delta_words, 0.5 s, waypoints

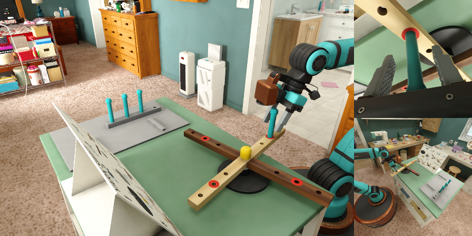R 302 434 734, -38 92 -12, 30 0 -95, 54. Camera 555, -1 48 88, 100 3 0

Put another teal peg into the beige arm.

R right 33 up 78 away 21 cw 2
